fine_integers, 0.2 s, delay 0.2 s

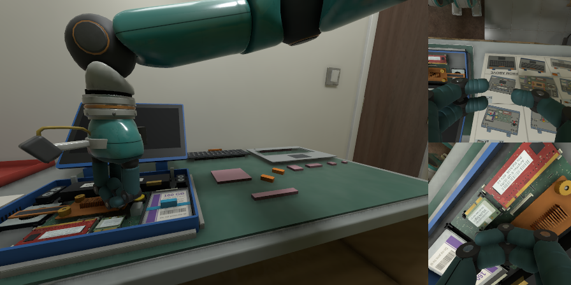R 423 63 14, 1 0 -100, 69 72 1, 0, tips 0 25 97, 12 -14 112, -12 -11 112. L 370 341 249, 0 1 -100, 1 100 1, 24, tips 0 22 129, 12 -20 131, -12 -20 130. Base. Camera 187 -24 164, 95 -25 -18, -25 -97 0
42308,6289,1428,11744,29083,86,0,0,2486,9731,1151,-1382,11190,-1152,-1104,11201,36990,34124,24942,-88,-31411,-153,2448,0,2152,12934,1151,-1968,13069,-1152,-2044,13046,0,0,0

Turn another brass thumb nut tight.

42950,7204,2353,9466,29928,-100,22,0,2634,9978,1152,-2106,9728,-1151,-2014,9740,37085,34169,24920,-83,-31406,-141,2431,0,2208,12934,1151,-1958,13076,-1152,-2033,13054,0,-8,-3
